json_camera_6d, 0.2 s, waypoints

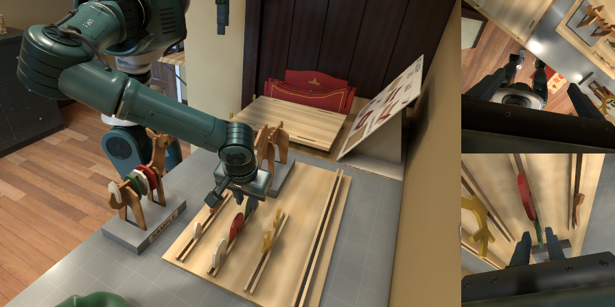R 38 111 687, 13 61 78, -89 -27 36, 26. L -20 -361 840, -2 83 56, -8 55 -83, 110. Base. Camera 543, 2 -83 -56
{"right": {"position": [0.038, 0.111, 0.687], "rotation": [-0.432, 0.743, -0.511, -0.892, -0.268, 0.364], "gripper": 0.026}, "left": {"position": [-0.020, -0.361, 0.840], "rotation": [0.997, 0.059, -0.054, -0.078, 0.553, -0.829], "gripper": 0.110}, "base": [0.000, 0.000, 0.000]}

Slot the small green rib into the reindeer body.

{"right": {"position": [0.038, 0.119, 0.693], "rotation": [-0.432, 0.743, -0.512, -0.892, -0.267, 0.365], "gripper": 0.026}, "left": {"position": [-0.021, -0.361, 0.840], "rotation": [0.997, 0.059, -0.054, -0.078, 0.553, -0.829], "gripper": 0.110}, "base": [0.000, 0.000, 0.000]}
